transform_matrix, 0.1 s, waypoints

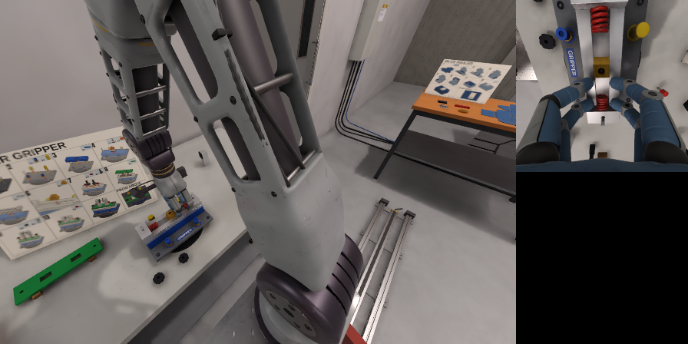R 690 40 96, -1 -1 -100, 100 0 -1, 23, tips 18 -20 146, 18 19 146, -18 20 147, -18 -21 146. Base. Camera 258 129 564, 51 -54 -66, -73 -69 0
matrix: 0.000 1.000 -0.014 0.690 1.000 0.000 -0.006 0.040 -0.006 -0.014 -1.000 0.096; gripper: 0.023; thumb: 0.018 -0.020 0.146; index: 0.018 0.019 0.146; middle: -0.018 0.020 0.147; ring: -0.018 -0.021 0.146
base: 0.000 0.000 0.000

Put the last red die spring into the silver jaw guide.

matrix: -0.008 1.000 -0.007 0.696 1.000 0.008 0.000 0.037 0.000 -0.007 -1.000 0.119; gripper: 0.027; index: 0.018 0.021 0.146; middle: -0.018 0.021 0.147
